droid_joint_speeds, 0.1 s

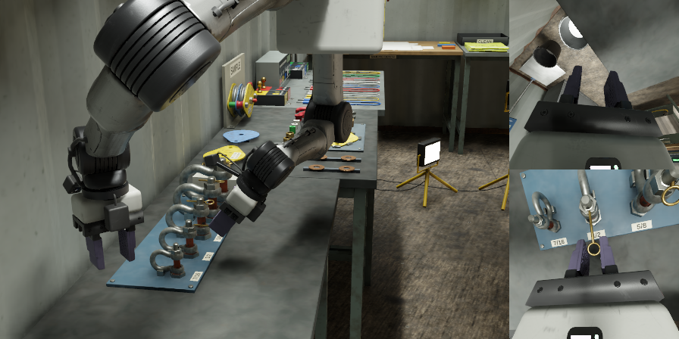R joints -3 12 -74 105 -37 -84 78, 225 27 84, 62 -3 -78, -4 -100 0, 20. L joints 49 73 -93 120 55 -61 11, 316 366 170, -1 0 -100, -72 -70 1, 38. Torso joints 761. Base. Camera -77 1221 597, 18 -94 -31, -98 -18 -2

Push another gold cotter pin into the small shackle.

[0.04, -0.01, 0.04, -0.02, 0.05, 0.03, -0.03, 1.00, 0.00, 0.00, 0.00, 0.00, 0.00, 0.00, 0.00, 0.59, 0.000, 0.000, 0.000, 0.00]
